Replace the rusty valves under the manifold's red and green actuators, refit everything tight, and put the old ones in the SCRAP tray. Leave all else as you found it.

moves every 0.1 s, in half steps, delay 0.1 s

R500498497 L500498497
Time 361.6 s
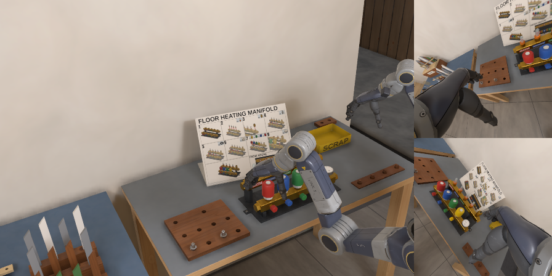C529 R628686598500600500423500564096t515488623i521606624m504606625r487607622l472604602e692699584 L532701524500600500577500436096t515512623i521394624m504394625r487393622l472396602e580717487

R500492497 L500494497
R501478496e499480501 L501480496e500480500
R501462496e500464500 L501462496e500464500
R501452496e497454500 L501452496e499454501
R501452496e496456501 L501452496e497456500
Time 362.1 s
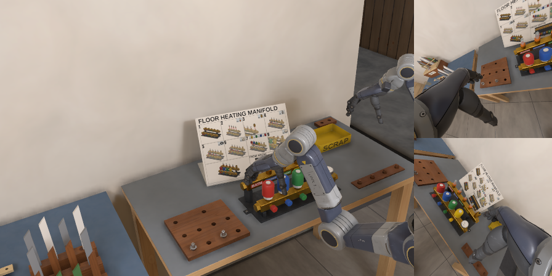C529 R628681598500600500423500564096t515488623i521606624m504606625r487607622l472604602e692694584 L532695524500600500577500436096t515512623i521394624m504394625r487393622l472396602e579713487

R500458497e497460500 L500458497e499460499
R500472497e501472499 L500474497e503472497
L500490497
hold
hold
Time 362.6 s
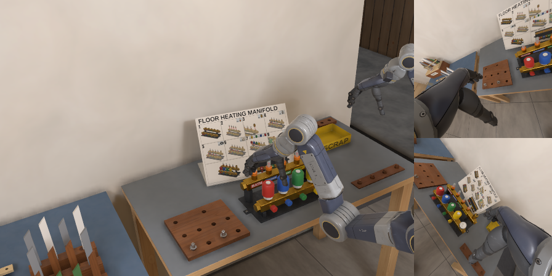C529 R628673598500600500423500564096t515488623i521606624m504606625r487607622l472604602e692686584 L532688524500600500577500436096t515512623i521394624m504394625r487393622l472396602e580704487

hold
hold
B501500499
B507500494
L500500497 B517501486
B527501477
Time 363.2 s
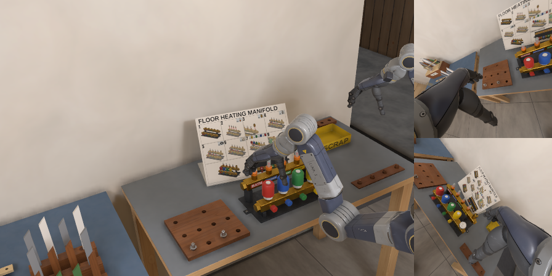C529 R629673599500600500424500565096t515488623i521606624m504606625r487607622l472604602e691686586 L532687526500600500576500435096t515512623i521394624m504394625r487393622l472396602e577704491

B535501470
B542501465
R498500499 B547501461
B550500458
B551500457
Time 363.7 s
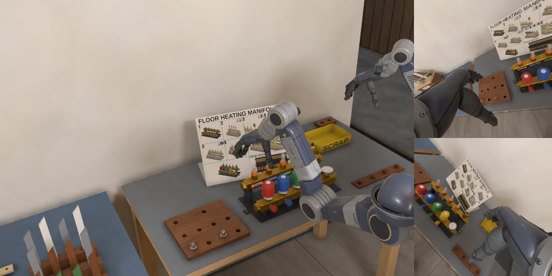C529 R629673615500600500432500573096t515488623i521606624m504606625r487607622l472604602e691686593 L525688553500600500568500427096t515512623i521394624m504394625r487393622l472396602e568704511

B550500458
B547500461
B542501465
B535501471
B526501478
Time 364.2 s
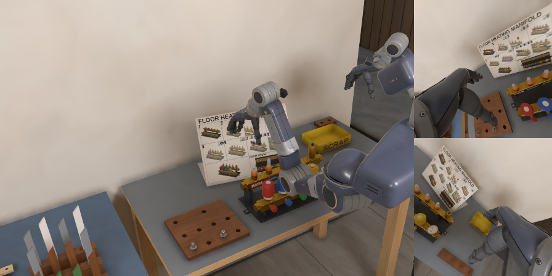C529 R634674636500600500444500583096t515488623i521606624m504606625r487607622l472604602e692686605 L522688591500600499556500417096t515512623i521394624m504394625r487393622l472396602e557704542

B517500485
hold
hold
hold
hold
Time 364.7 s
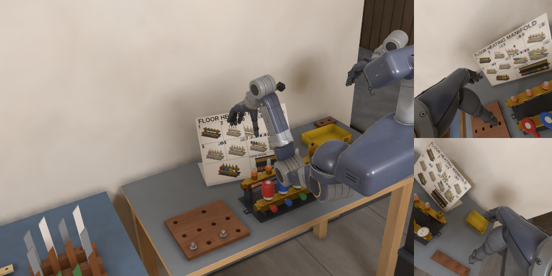C529 R637673642500600500448500585096t515488623i521606624m504606625r487607622l472604602e693686609 L523688602500600500552500415096t515512623i521394624m504394625r487393622l472396602e555704552

hold
hold
hold
hold
hold
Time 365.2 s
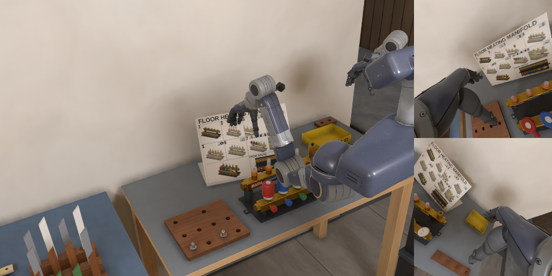C529 R637674642500600500448500585096t515488623i521606624m504606625r487607622l472604602e692686609 L522688603500600500552500415096t515512623i521394624m504394625r487393622l472396602e555704552

R500498496
L499500497i501500500r500507501l500501500
Li502500500m501500500r500533498l502518507
Lm502500500r502561474l505549500
Li502500500r502553453l507562474
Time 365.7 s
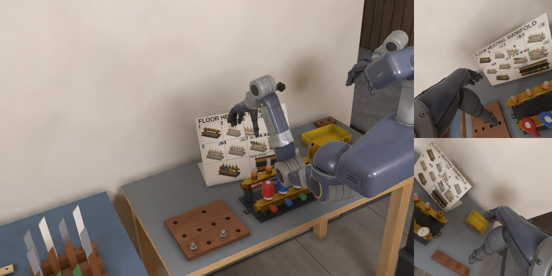C529 R637673642500600500448500585096t515488623i521606624m504606625r487607622l472604602e692686609 L522688602500600500552500415096t515512623i522395624m504394625r487406623l472401605e555704552

Lr504528453l505542454
Lr502506474
Lr500501492l500499483
Lr500500495l501499493
hold
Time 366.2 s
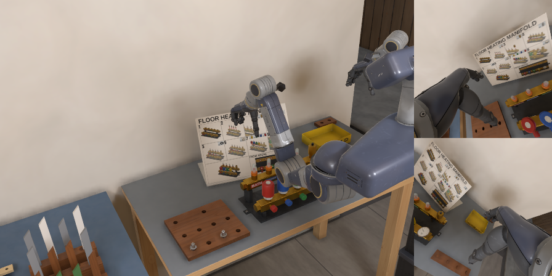C529 R637673642500600500448500585096t515488623i521606624m504606625r487607622l472604602e693686609 L522688602500600500552500415096t515512623i524395624m506394625r490460570l478461564e555704552

Ri501500500r500494501l500499500 Lr500500498
Ri502500500m501500500r500467498l502482507 Lr500500499
Rm502500500r502439474l505451500
Rr502446453l507438474
Ri501500500r504472453l505459454
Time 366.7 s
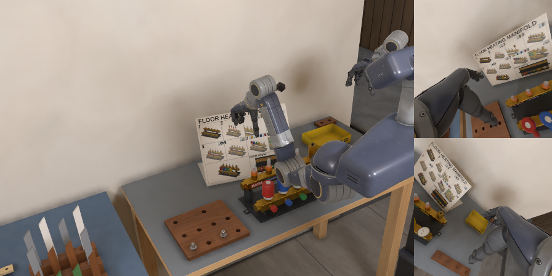C529 R637673642500600500448500585096t515488623i523605624m505606625r487554607l474566607e693686609 L522688602500600500552500415096t515512623i524395624m506394625r490460566l479461560e555704552

Rl503486462
Rr500499492
Rr500500495l501501493
Rr500501496l500501497
Rl500500498 L495498497501500503500
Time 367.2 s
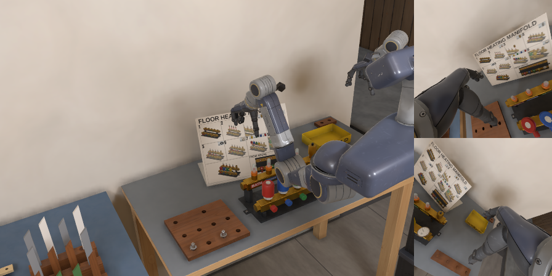C529 R637673642500600500448500585096t515488623i524605624m506606625r490540569l479539562e693686609 L522688602500600500552500415096t515512623i524395624m506394625r490460566l479461560e555704552

Rr500500499 L488496497504502506500e482506491
L484496497506504510500e468512484
L479496497507506514500e459516478
L479498497507508517500e452518470
L482502496507512519500e446522461
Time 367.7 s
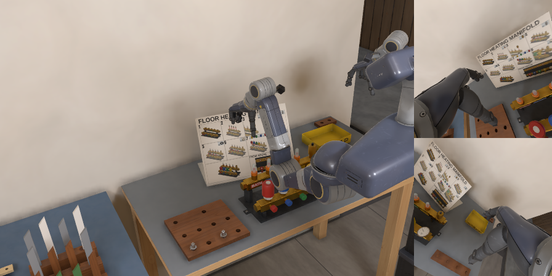C529 R637673642500600500448500585096t515488623i524605624m506606625r490540566l478539560e692686609 L519688603492600503550507414096t515512623i524395624m506394625r490460566l479461560e550707549

L487512496505516518500e440524454
L494524495503518517500e440526445
L502536492500522513500e442528437
L512550488498526508500e445528429
L521564484495526502500e449528425
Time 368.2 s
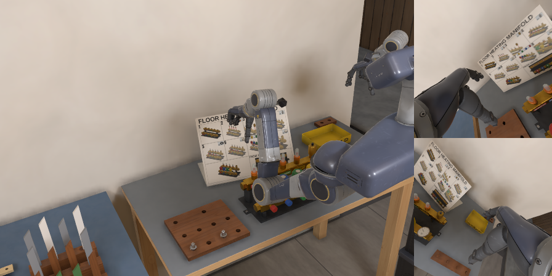C529 R637673642500600500448500585096t515488623i524605624m506606625r490540566l478539560e693686609 L516694602476597509532516407096t515512623i524395624m506394625r490460566l479461560e531715532

L531574477492528498500e457526422
L541580471490528493500e466524422
L549582466491526487500e475522426
L553576463491524482500e481520433
L554568461489520481500e486516440
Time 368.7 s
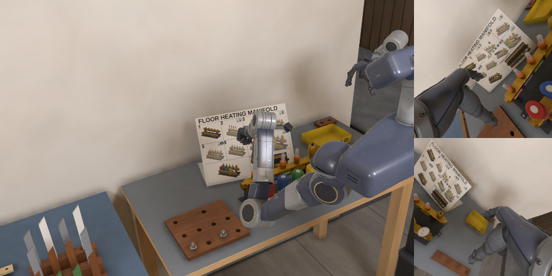C529 R637673642500600500448500585096t515488623i524605624m506606625r490540566l478539560e693686609 L527715595483598507508508401096t515512623i524395624m506394625r490460566l479461560e522721511

L550558464491516482500e493512450
L544546468493514483500e496510458
L535532473494510484500e497508470
L522520482496506489500e500504482
L511508492e499502493
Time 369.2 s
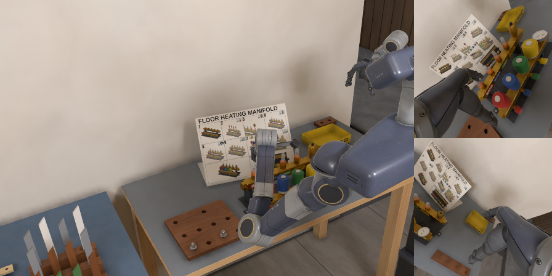C529 R637673642500600500448500585096t515488623i524605624m506606625r490540566l478539560e692686609 L539728587498600501496501400096t515512623i524395624m506394625r490460566l479461560e521724502

hold
L499498497
hold
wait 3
L500498496
hold
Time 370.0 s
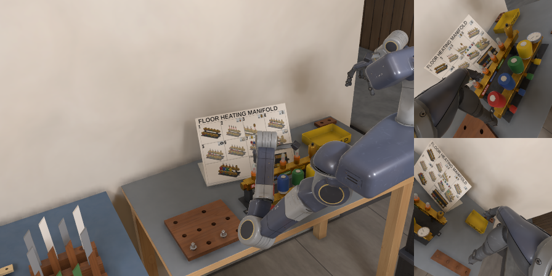C529 R637673642500600500448500585096t515488623i524605624m506606625r490540566l478539560e692686609 L540729586500600500495500400096t515512623i524395624m506394625r490460566l479461560e521724501

L500498496
hold
hold
L500520496t500496501i500507501m500504500
L498540495t500488501i500515501m500512500
L500552496i500514500m500512500
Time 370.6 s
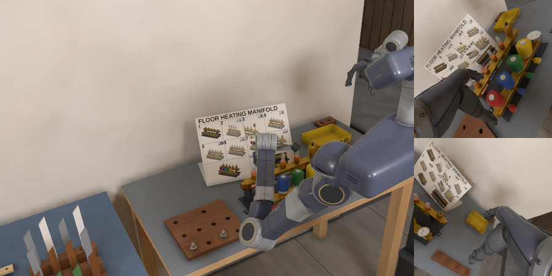C529 R637673642500600500448500585096t515488623i524605624m506606625r490540566l478539560e692686609 L540732586500600500495500400096t515510624i524400625m506396625r490460566l479461560e522725500

L501552498500502500500t500487500i500511500m500512500
L501546498t500488500i500511500m500512500
L499536497t500488500i500506500m500512500
L500520496t500494500i500505500m500505500
Lt500496500m500504500
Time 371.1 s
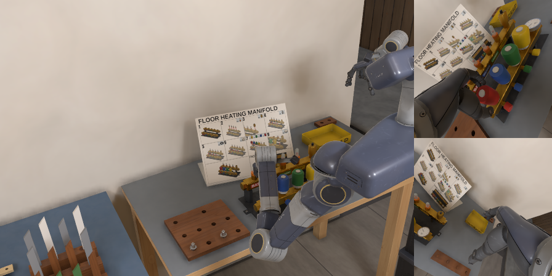C529 R637673642500600500448500585096t515488623i524605624m506606625r490540566l478539560e692686609 L540744586500600500494500400057t515489624i524418625m506417625r490460566l479461560e529732494

Lt500492500i499505500m500504500r500499499l500500499
Lt500498500i500501500m500502500l499500500
Rt500504501i500493501m500496500 Lt500493499i500505499m500504499r500500499l500500499
Rt500512501i500485501m500488500 Lt500497500i500505500m500505500r500500501l500500501
Ri500486500m500488500 Lt500496500r500500501
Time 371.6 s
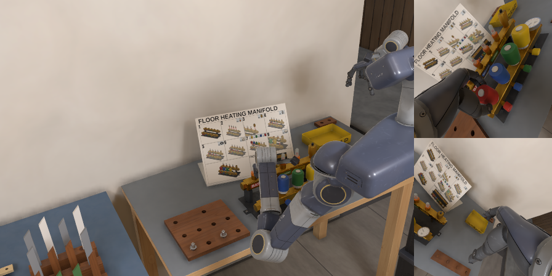C529 R637673642500600500448500585096t515490624i524600625m506604625r490540566l478539560e692686609 L540744586500600500494500400046t515482624i524423625m506422625r490460565l479461559e530732493

Rt500513500i500489500m500488500 Lt500502500i500499500m500504500
Rt500512500i500488500m500488500 Lt500502500m500505500
Rt500513500i500487500m500488500 Lt501486498i499508499m500506498r500500498l500500499
Rt500513500i500489500m501488500 Lt502471493i499515497m500513496r500500497l501500497
Rt500510500i500495500m501490500 Lt504461487i498520495m500518493
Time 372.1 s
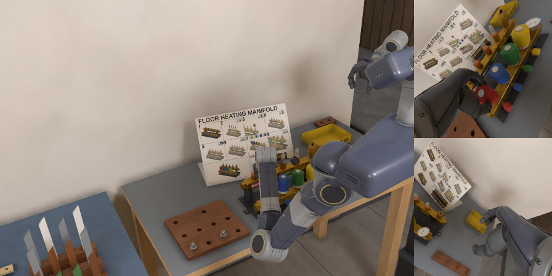C529 R637673642500600500448500585054t515511624i524578625m506583625r490540566l478539560e692686609 L540744586500600500494500400041t515481624i524425625m506426625r490459565l478461559e529732494

Rt500503500i500498500m500495500 Lm500518493r500500497l501499497
Rt500502500m500497500 Lt504462486i498521495m500520493r500500497
Rt500502500i500497500m500498500 Lt503465488i498519496m500518494r500500497l500500498
Rt501511498i500493499m500494498r500500498l501501498 Lt502473493i498515498m500514496r500500497l500500498
R496498494t500503500i500499500m500498500r500500499l501500500 Li498515497l500500498
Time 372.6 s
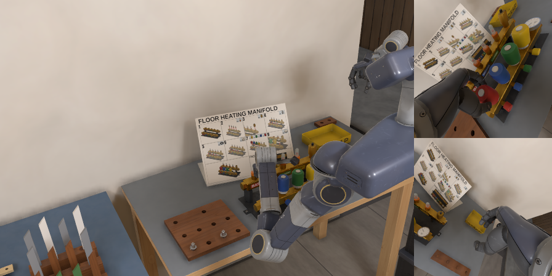C529 R637673642500600500448500585040t515519624i524573625m507574625r490540566l478539560e692686609 L540744586500600500494500400039t515479624i525426625m506426625r490460561l479460555e529732493

R478498485501502498500t500498500i500503500m500501500r500500501e504482502 Lr500499497l500499498
R456498472502504496500m500503501r500500501l500500501e510458503 Ll500499498
R434498457502508496500i500502500e505438507 L501498498t503470491i498516496m499515495r499499498l500499498
R419498448502510496500e492420512 Lt503467489i497517496m499517494r499499498
R410498443503510495500e476404513 L499492497t503468490m500516495l500499499
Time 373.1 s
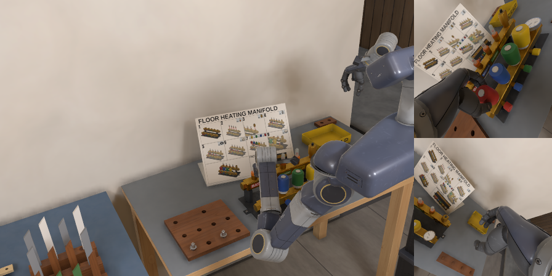C529 R626673635503600501451501587040t515519624i524574625m506574625r490540566l479539560e694678609 L540744586500600500494500400039t515480624i524426625m506426625r490459557l478459552e530732493

R406500442503510495500e458402513 L499486497t503472492i498514497m500514496r500499499
R407504440502510496500 L499472497t503471491i498516496m500515495r500499499
R409508441502510496500 L499462497t503472492i498515497m500514496
R408512443500510496500e397458515 L489464495
R407514444501510494500e396450504 L472468493t503468490i498517496m500515495
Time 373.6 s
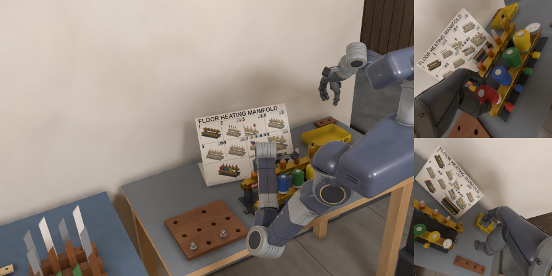C529 R600675621508600502460501592040t515519624i524574625m506574625r490540566l479539560e678657614 L539738586500600500494500400039t516480624i524426625m506427625r490457556l478458551e527730496

R409518445503510495500e397448493 L446474488t503465488i498519495m500517494
R410522443503510495500e397452484 L423482481t503461486i498521495m500519493
R412526443502510496500e396462477 L408490478
R413532445502510496500e392484475 L400494477t503462486
R416540449503510495500e391504472 L398498478
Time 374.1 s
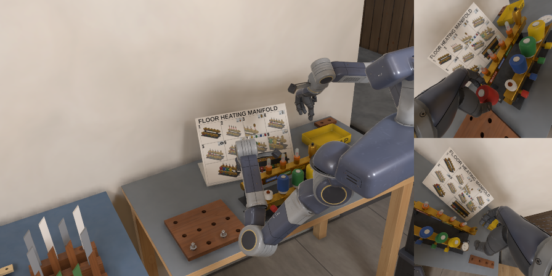C529 R573682605515599502470502595040t515519624i524574625m506574625r490540566l479539560e644643610 L518733581500600500494500400039t515480624i524426626m506427625r490457556l478458551e520725492

R419550450503510495500e393520469 L399502479500498500500
R425558453502510496500e402528464 L401506479
R430564456502510496500e412520458 L401510479500500500500
R438572459503510495500e420516453 L402516478
R442578463503510495500e425530453 L404522478
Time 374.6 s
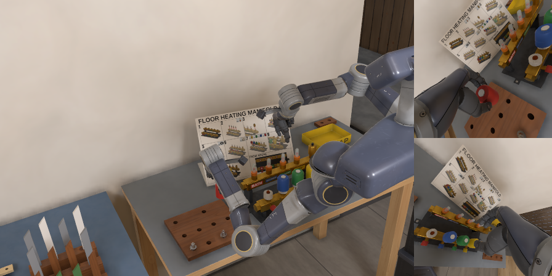C529 R554697594520598502479502598040t515519624i524574625m506574625r490540566l479539560e622647602 L492735576501600500494500400039t515479624i524426626m506427625r490457556l478458551e516721489

R451586468502510496500e434548457 L410534479
R459592474502510496500e444556460 L416544482
R469598481502510496500e453562464 L430558484
R478600485502508496500e457560464 L448568488
R487600489504508497500e465558466 L472564493
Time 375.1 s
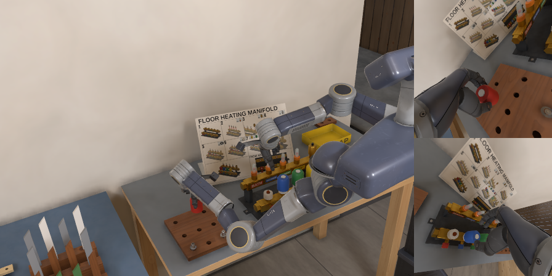C529 R541722587526597502489501599040t515519624i524574625m506574625r490540566l479539560e604660590 L469748572501600500494500400039t515479624i524426626m506427625r490457556l478458551e512716489

R493596492504508497500 L491550496
R498578495 L501526498
R503556499 L503506499
R504530500
hold
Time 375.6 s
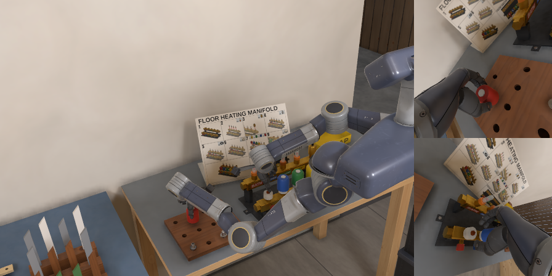C529 R539743585528596502493500600040t515519624i524574625m506574625r490540566l479539560e599673584 L466758571501600500494500400039t515479624i524426626m506427625r490457556l478458551e514718490

R503498499
hold
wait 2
R504498500 L504496500
R507496499 L506496501
L506496501
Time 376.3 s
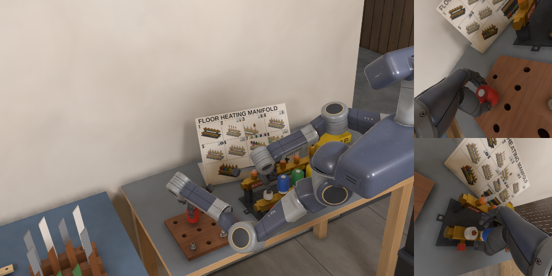C529 R540744585528596502493500600040t515519624i524574625m506574625r490540566l479539560e599674584 L466757571500600500494500400039t515479624i524426626m506427625r490457556l478458551e514718490

hold
hold
R502522501 L503510499
R504542502 L503522499
R504546502e493522488 L503524499
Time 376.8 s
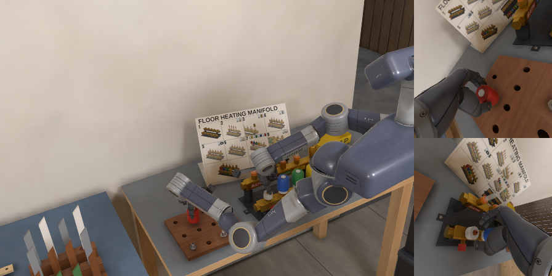C529 R540747586528596502493500600040t515519624i524574625m506574625r490540566l479539560e599675584 L466759571500600500494500400039t515479624i524426626m506427625r490457556l478458551e514718490

R503540499 L503518499
R503522499 L504508500
L504500500
hold
hold
Rt500505500i500495500m500495500
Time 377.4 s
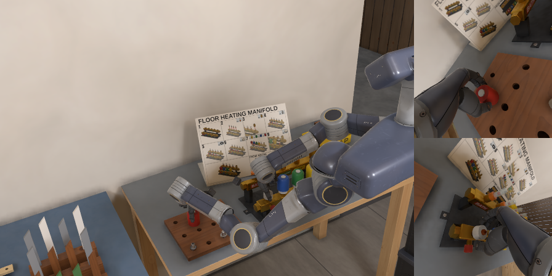C529 R540754586528596502493500600040t515519624i524574625m506574625r490540566l479539560e598679583 L466762571500600500494500400039t515480624i524426626m506427625r490457556l478458551e515719491

hold
Ri500495500m500495500
R503500499t500503500i500495500m500495500
R503500499498500499500t500499500i500499500m500499500
Rt501513497i499494498m500494497r500500498l500500499
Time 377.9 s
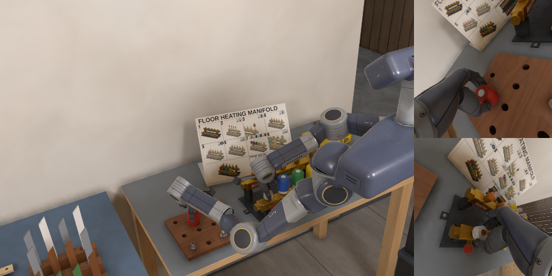C529 R540754586528596502493500600031t515523624i524569626m506569626r490540566l479539560e598679583 L466762571500600500494500400039t515480624i524426626m506427625r490457556l478458551e515719491

Rt502526492i498488496m499488495r500500497l500500497 Lt505462486i497521494m500518494
Rt503535487i498483495m499484493r500500497l501500497
R503498499500492500500t503533487r500500497
R501498498499478502500t503533487i498481495m500484494r500500497l501501498
R501498498499468502500i498481494r500500497l501500498
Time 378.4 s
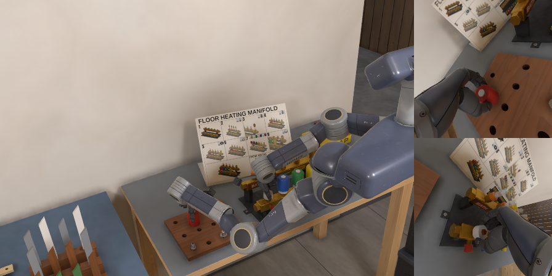C529 R540754586528596503486501599026t515527624i524569625m506567625r490540562l479540556e599679584 L466762571500600500494500400039t516480624i524426625m506427625r490457556l478458551e515719491

R503498499500464500500t504533487r500500497l500500498
R504498497500464500500r500501497l500500498
R502498496500464500500e517486524
R502498496500464500500r500501498l500501498
R504498497499466502500
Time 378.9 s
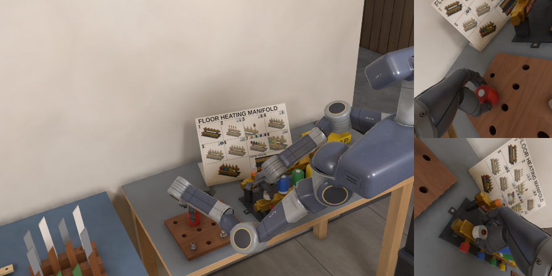C529 R540754586525596512457500590026t515526624i524568625m506567625r490541558l479540553e603676590 L466762571500600500494500400039t516480624i524426625m506427625r490457556l478458551e515719491

R504498497499466502500e518484522
R504498497500464500500r500501499l500501499
R504498497500464500500
R504498497498464499500
R504498497500472500500t505534486r499501499
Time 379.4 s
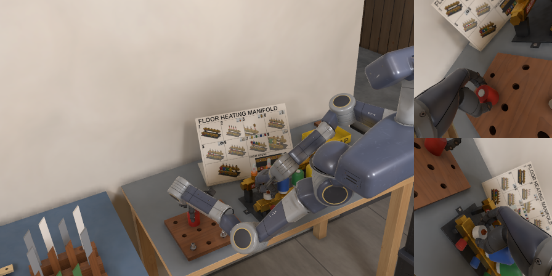C529 R540754586520596519430500571026t515526624i525568625m506567625r490542557l478541551e609673596 L466762571500600500494500400039t516480624i524426625m506427625r490457556l478458551e515719491

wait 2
Rt504526491i497486496m500488495
Rt501509498i499495499m500496499
Rt500499500i500501500m500501500
Rt500498500i501502500m500502500
Rt500497500i500503500m500503500
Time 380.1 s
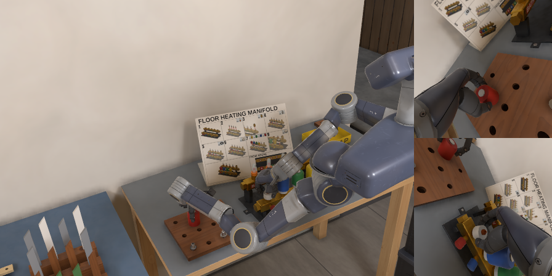C529 R540754586518596521423500564029t515525624i524569625m506568625r490542556l478542551e611672599 L466762571500600500494500400039t516480624i524426625m506427625r490457556l478458551e515719491

Rt500496500i500504500m500503500 Lt503462486
Rt500496500i499504500m500504500r500499504l501498502
Ri499501500l501498503
R504500500500502500500r500500505l500498506
R511500496501512498500r500499505l500499504
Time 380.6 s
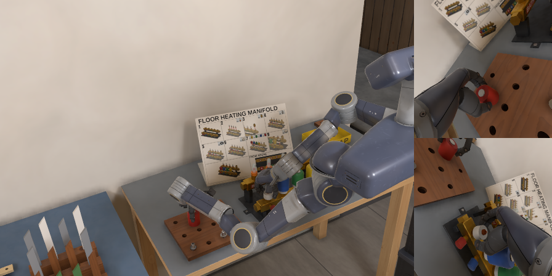C529 R540753585518596521424500565039t514520624i524574625m506574625r490541560l479540554e611672599 L466762571500600500494500400039t516480624i524426625m506427625r490457556l478458551e515719491

R516498490504524497500r500499505
R498498486504528495500t501500500l501500502e465508466
R477500487504528495500m500499500r500500502e456508452
R472500502503528495500i500496500
R482500520503528495500i500499500m500497499l500500501
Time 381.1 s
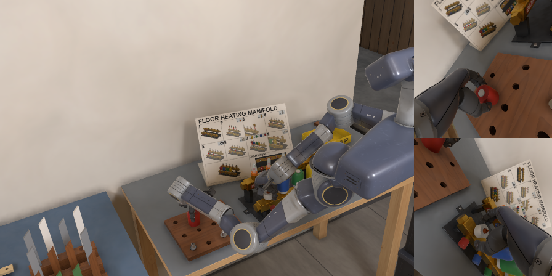C529 R539754584525595519438500578040t515520624i524574625m506576626r490540565l479539558e605674592 L466762571500600500494500400039t516480624i524426625m506427625r490457556l478458551e515720491

R507500532504518497500
R529498532 L503500499
R542498518t498503500
R540498499t497506500
R520498476
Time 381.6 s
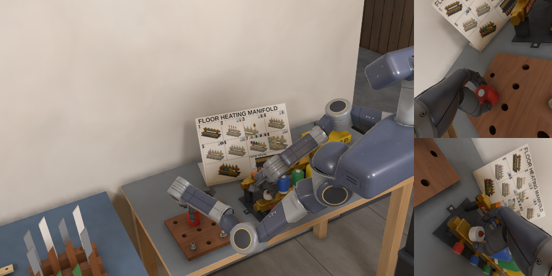C529 R543754589529594517449500586039t515519624i524573625m506573625r490540566l478539559e606675593 L466762571500600500494500400039t516480624i524426625m506427625r490457556l478458551e515719491

R498498463t500501500e483498481
R476498466e476502471
R464498478t500499500e475504468
R467500500i500493499
R479500521
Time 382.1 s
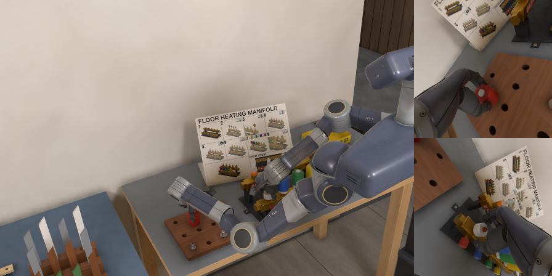C529 R540753584530594518449500586040t515521624i524576626m506576626r490540566l478539559e602675588 L466762571500600500494500400039t516480624i524426625m506427625r490457556l478458551e515719491

R504500533i500499500
R529498532i500501500
R542498518
R542498500t498506499
R522498477e498492499
